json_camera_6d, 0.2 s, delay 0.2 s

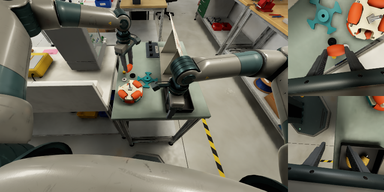R 122 67 558, 0 56 83, 5 -83 55, 69. L -99 -190 707, 0 54 84, -44 75 -49, 55. Base. Head 8 56. Camera 589, 0 -55 -83
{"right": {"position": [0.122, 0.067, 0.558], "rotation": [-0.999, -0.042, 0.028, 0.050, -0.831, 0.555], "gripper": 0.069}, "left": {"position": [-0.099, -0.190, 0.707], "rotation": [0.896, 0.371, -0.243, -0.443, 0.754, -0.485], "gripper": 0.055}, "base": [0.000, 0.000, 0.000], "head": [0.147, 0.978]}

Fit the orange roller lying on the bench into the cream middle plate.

{"right": {"position": [0.122, 0.067, 0.558], "rotation": [-0.999, -0.043, 0.027, 0.051, -0.830, 0.555], "gripper": 0.069}, "left": {"position": [-0.116, -0.110, 0.649], "rotation": [0.674, 0.614, -0.411, -0.739, 0.560, -0.375], "gripper": 0.045}, "base": [0.000, 0.000, 0.000], "head": [0.146, 0.978]}
